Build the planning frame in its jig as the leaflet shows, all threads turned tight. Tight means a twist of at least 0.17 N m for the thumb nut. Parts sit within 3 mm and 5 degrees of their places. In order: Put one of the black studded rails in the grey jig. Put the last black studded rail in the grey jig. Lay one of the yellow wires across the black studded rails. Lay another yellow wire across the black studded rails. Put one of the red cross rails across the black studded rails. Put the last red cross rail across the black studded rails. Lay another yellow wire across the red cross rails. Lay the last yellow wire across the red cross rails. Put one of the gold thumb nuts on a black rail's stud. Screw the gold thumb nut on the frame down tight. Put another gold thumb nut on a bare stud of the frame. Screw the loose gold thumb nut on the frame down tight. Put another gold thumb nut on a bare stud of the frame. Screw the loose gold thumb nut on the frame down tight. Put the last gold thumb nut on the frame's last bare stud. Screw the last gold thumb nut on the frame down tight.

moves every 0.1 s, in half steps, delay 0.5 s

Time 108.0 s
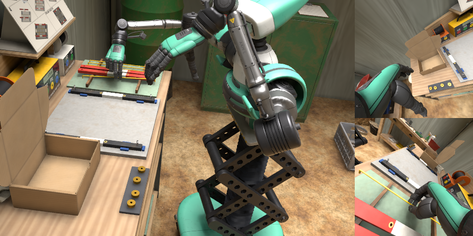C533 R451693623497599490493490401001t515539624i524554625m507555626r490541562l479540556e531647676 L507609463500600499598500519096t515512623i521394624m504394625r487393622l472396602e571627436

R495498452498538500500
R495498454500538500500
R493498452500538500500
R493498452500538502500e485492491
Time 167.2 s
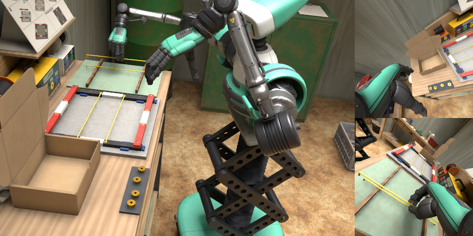C533 R449689658498600492492492401001t515538624i523554626m506555626r490540562l478540556e529647674 L507609463500600499598500519096t515512623i521394624m504394625r487393622l472396602e571627436

R496500394
R496500396500502500500t501503499m500498499r500501499l500500499e472502478
R496500396e470500474
R496500396e468504470
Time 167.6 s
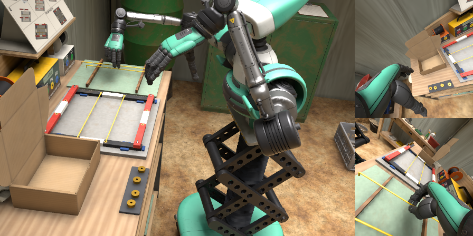C533 R448688635499600492492492401001t515538624i523554626m506555626r490540562l478540556e529647674 L507609463500600499598500519096t515512623i521394624m504394625r487393622l472396602e571627436

R496500396e465506464
R496500396e465506460
R496500396e463506455
R497502398e462506451
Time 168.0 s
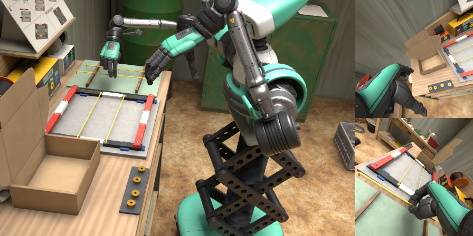C533 R447689612499600492491492401001t515538624i523554626m506555626r490540562l478540556e524649670 L507609463500600499598500519096t515512623i521394624m504394625r487393622l472396602e571627436

R497500398500502502500e464502448
R496500396e464500442
R498500396e465500438
R497500398e467498434
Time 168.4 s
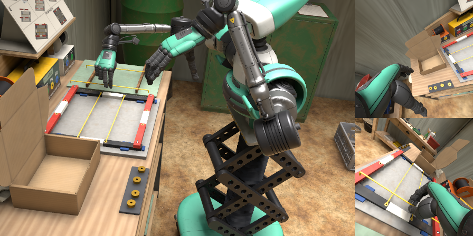C533 R446689589499600492491492401001t515538624i523554626m507554625r490541561l478540556e516650662 L507609463500600499598500519096t515512623i521394624m504394625r487393622l472396602e571627436

R497504402498502500500e473500434
R498512424e480504445
R498520448
R500518474
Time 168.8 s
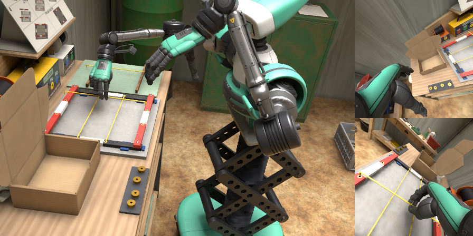C533 R445689567499600493490493401001t515538624i523554626m507554625r490541561l478540556e507650650 L507609463500600499598500519096t515512623i521394624m504394625r487393622l472396602e571627436

hold
hold
R500498502
hold
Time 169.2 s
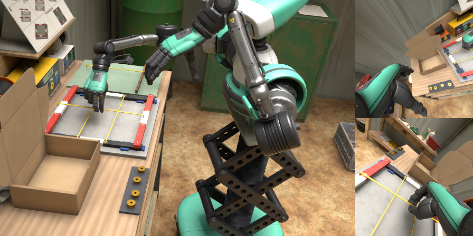C533 R445690546499600492489492401001t515538624i523554626m507554625r490541561l478540556e501650636 L507609463500600499598500519096t515512623i521394624m504394625r487393622l472396602e571627436

hold
R500500500500498500500
R502502500498496500500
R502504500
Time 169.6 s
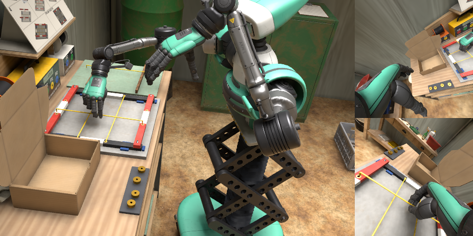C533 R444693543499600492489492401001t515538624i523554626m507554625r490541561l478540556e500651634 L507609463500600499598500519096t515512623i521394624m504394625r487393622l472396602e571627436

hold
hold
hold
hold
hold
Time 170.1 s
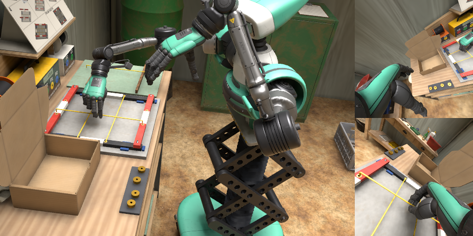C533 R444693543499600491491491401001t515538624i523554626m507554625r490541561l478540556e500652633 L507609463500600499598500519096t515512623i521394624m504394625r487393622l472396602e571627436

hold
R500502500
hold
R502504500
R502504500
R500504500
R500502500
R500502500
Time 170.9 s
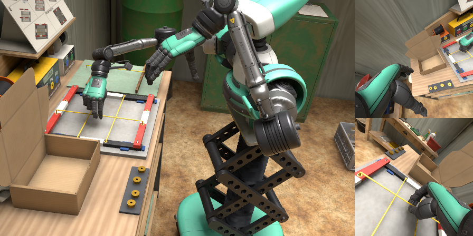C533 R444694543499600491491491401001t515538624i523554626m507554625r490541561l478540556e501652633 L507609463500600499598500519096t515512623i521394624m504394625r487393622l472396602e571627436

R500502500
R500502500
hold
hold
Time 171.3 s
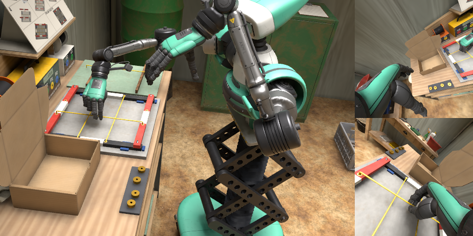C533 R444695543499600491491491401001t515538624i523554626m507554625r490541561l478540556e501653633 L507609463500600499598500519096t515512623i521394624m504394625r487393622l472396602e571627436

hold
hold
R500500500502500500500
R500502500
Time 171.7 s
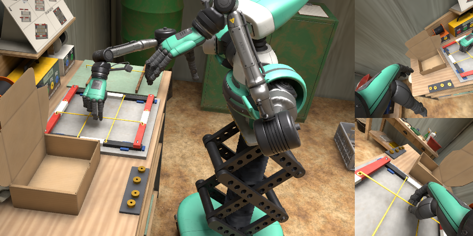C533 R444696543499600491491491401001t516538624i523554626m507554625r490541561l478540556e501653633 L507609463500600499598500519096t515512623i521394624m504394625r487393622l472396602e571627436

R500504500502500500500
R500506500
R500504500
R500504500
R502504500
hold
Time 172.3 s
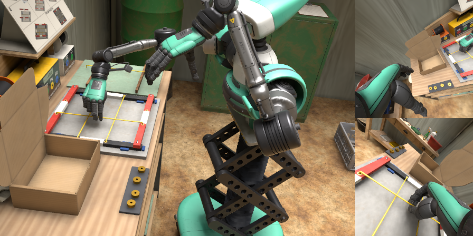C533 R444696543499600492491492401001t516538624i523554626m507554625r490541561l478540556e500653633 L507609463500600499598500519096t515512623i521394624m504394625r487393622l472396602e571627436

hold
hold
Rt500501500i500499500m500499500
Rt500499500i500499500m500499500
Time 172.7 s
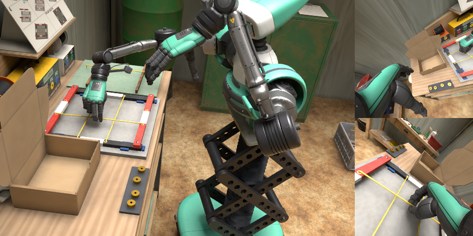C533 R444697543499600492491492401001t516538624i523554626m507554625r490541561l478540556e500653633 L507609463500600499598500519096t515512623i521394624m504394625r487393622l472396602e571627436

Ri500501500m500501500
Rt500498500i500502500m500502500
Rt500498500i500503500m500503500
Rt500497500i500504500m500504500
Rt500497500i500506500m500505500r500500502l500500502
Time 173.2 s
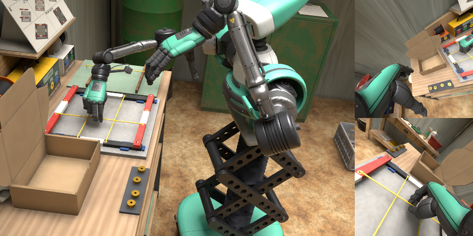C533 R445697543499600492491492401002t515537624i524554626m507554626r490541561l478540556e501653633 L507609463500600499598500519096t515512623i521394624m504394625r487393622l472396602e571627436

Rt500498500r500499503
Ri500502500r500499503
Rr500500502l501500501
Ri500500499r500500502l501500501
hold
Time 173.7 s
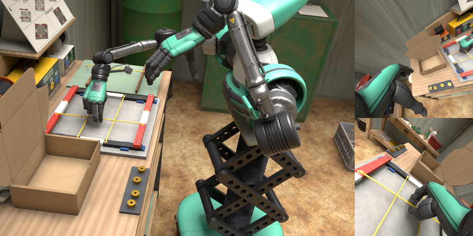C533 R445697543499600492491492401007t515535624i524557626m507557625r490541561l478540556e501653633 L507609463500600499598500519096t515512623i521394624m504394625r487393622l472396602e571627436

Rl500499501
hold
R500484504
R499458508
R500448528
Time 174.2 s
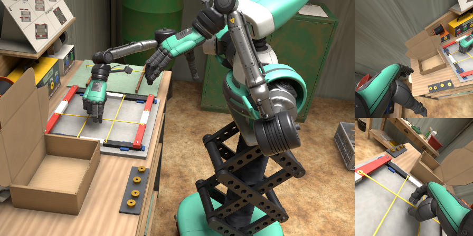C533 R445697543499600492491492401013t515533624i524561626m507561626r490540565l479540558e501653633 L507609463500600499598500519096t515512623i521394624m504394625r487393622l472396602e571627436

R503462564e514482549
R505478590498500500500e525490570
R503490602e531498572
R504500604e535504568
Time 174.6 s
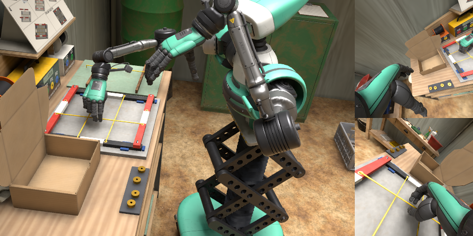C533 R444695543499600492491492401013t515533624i524561625m507561626r490540566l478539559e501653633 L507609463500600499598500519096t515512623i521394624m504394625r487393622l472396602e571627436

R504500604500498498500e537502563
R505500602e538500557
R503498602498500500500e538498553
R504500604
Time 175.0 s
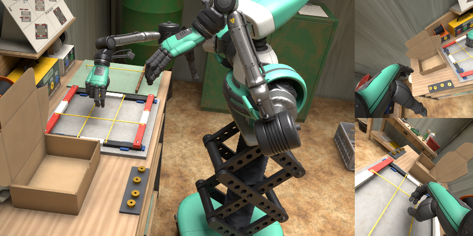C533 R445688558498600492491491401013t515533624i524561625m507561626r490540566l478539559e503650643 L507609463500600499598500519096t515512623i521394624m504394625r487393622l472396602e571627436

R506502604
R505498602500498498500
R503498602
R504500604
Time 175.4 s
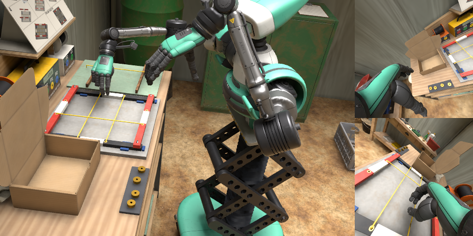C533 R446688580498600491491491401013t515533624i524561625m507561626r490540566l478539559e511650657 L507609463500600499598500519096t515512623i521394624m504394625r487393622l472396602e571627436

R504500604
R503498602498500500500e526488522
R503500602
R504500604500498500500
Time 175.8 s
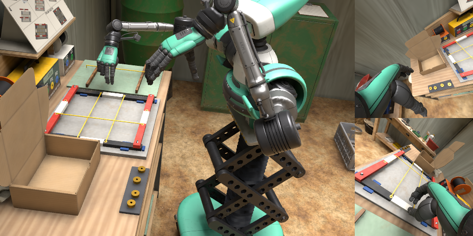C533 R447688603498599490492490401013t515533624i524561625m507561626r490540566l478539559e520650667 L507609463500600499598500519096t515512623i521394624m504394625r487393622l472396602e571627436

R506500604
R505506594
R504514582500500500500
R501522566
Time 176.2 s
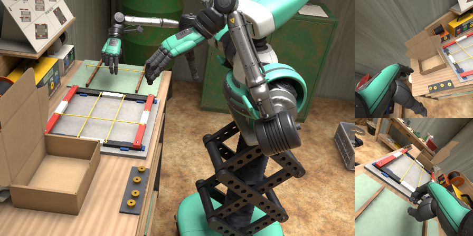C533 R448688625498599489492488401013t515533624i524561625m507561626r490540566l478539559e527648673 L507609463500600499598500519096t515512623i521394624m504394625r487393622l472396602e571627436

R502530550
R502526532
R501512514
hold
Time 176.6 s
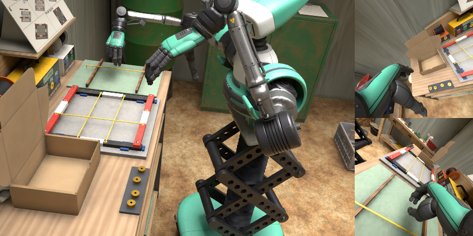C533 R449689647498599488493488401013t515533624i524561625m507561626r490540566l478539559e530648675 L507609463500600499598500519096t515512623i521394624m504394625r487393622l472396602e571627436

hold
hold
hold
R500514498500500498500
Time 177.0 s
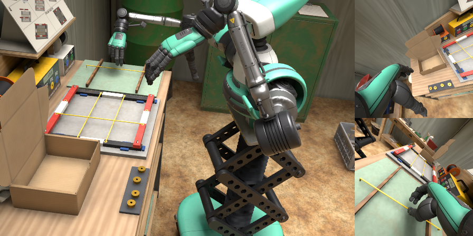C533 R449694656498599488493488401013t515533624i524561625m507561626r490540566l478539559e529649674 L507609463500600499598500519096t515512623i521394624m504394625r487393622l472396602e571627436

R500526496
R500526496
R500520498
R500516500
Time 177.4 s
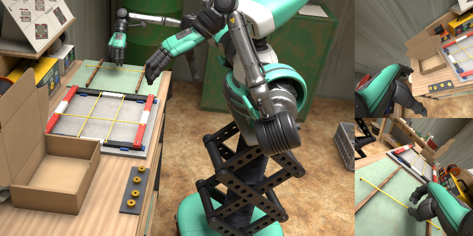C533 R449694656498599488493488401013t515533624i524561625m507561626r490540566l478539559e529649674 L507609463500600499598500519096t515512623i521394624m504394625r487393622l472396602e571627436

R500514500
R500508500
hold
hold
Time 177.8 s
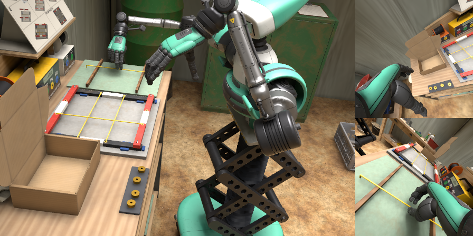C533 R449699656499599488493488401013t515533624i524561625m507561626r490540566l478539559e529650674 L507609463500600499598500519096t515512623i521394624m504394625r487393622l472396602e571627436

Rt500503500i500498500m500497500
Rt500505500i500496500m500494500
Rt500505500
Rt500505500i500496500m500494500
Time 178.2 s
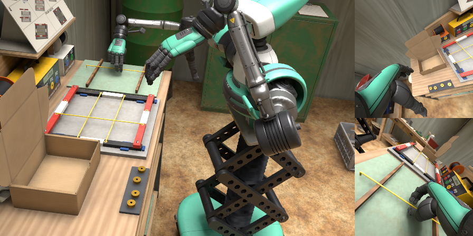C533 R449701656499599488493488401013t515533624i524561625m507561626r490540566l478539559e529651673 L507609463500600499598500519096t515512623i521394624m504394625r487393622l472396602e571627436

Rt500505500i500496500m500494500
Rt500501500i500496500m500499499
Rt500500499i500495500
Rt500504499i500499500m499497499
Rt500508498m499495499r500500498l501500499
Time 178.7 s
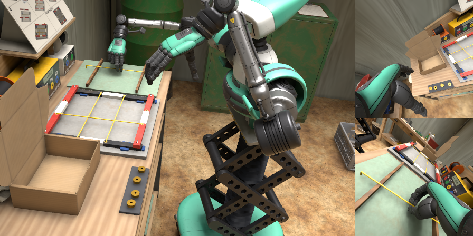C533 R449701656499599488493488401004t515537625i524558625m507556626r490540566l478539559e529651673 L507609463500600499598500519096t515512623i521394624m504394625r487393622l472396602e571627436

Rr500500497l501501498
Rt500507498i499499499
Rr500501498l500501498
hold
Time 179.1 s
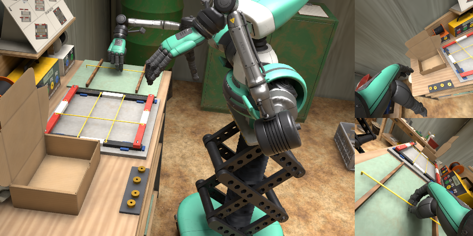C533 R449701656499599488493488401002t515537625i524554626m507554625r490540566l478539559e529651673 L507609463500600499598500519096t515512623i521394624m504394625r487393622l472396602e571627436

hold
R500490500
R502478500
R502472500
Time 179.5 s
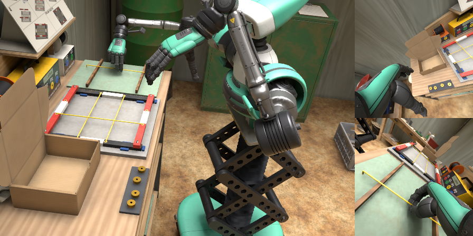C533 R449701656499599488493488401001t515539625i524555625m506554626r490540563l479540557e529651673 L507609463500600499598500519096t515512623i521394624m504394625r487393622l472396602e571627436

R500476500e500486502
R500486500
R500494500
hold
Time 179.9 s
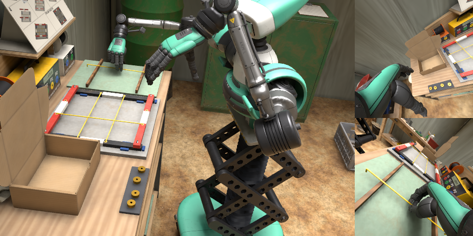C533 R449700656499599488493488401001t515539625i523555625m506553626r490541563l479540556e529651673 L507609463500600499598500519096t515512623i521394624m504394625r487393622l472396602e571627436

hold
hold
R499472492504500504500
R500448478508498505500t500505499m500495498r500500499
